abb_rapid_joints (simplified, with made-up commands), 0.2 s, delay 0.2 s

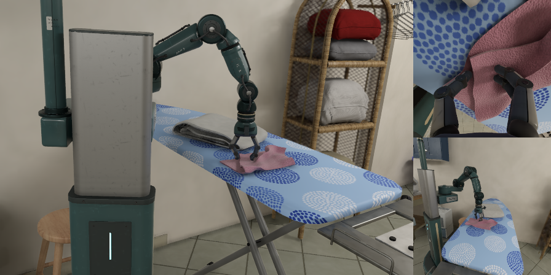R joints 26 65 49 104 1 24 2, 179 -403 919, 1 -4 -100, -7 -100 4, 36, tips 0 -24 123, 10 26 123, -10 26 123. Torso joints 789. Camera -1167 -163 1385, 95 -8 -29, -6 -100 6
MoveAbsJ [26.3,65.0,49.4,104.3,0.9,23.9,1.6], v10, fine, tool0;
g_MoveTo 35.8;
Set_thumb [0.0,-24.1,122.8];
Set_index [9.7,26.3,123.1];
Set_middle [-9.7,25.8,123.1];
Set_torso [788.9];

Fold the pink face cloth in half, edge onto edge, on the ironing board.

MoveAbsJ [26.8,64.4,50.1,103.4,0.8,24.5,1.7], v20, fine, tool0;
g_MoveTo 23.0;
Set_thumb [0.0,-18.5,122.2];
Set_index [9.7,20.6,123.1];
Set_middle [-9.7,19.4,123.1];
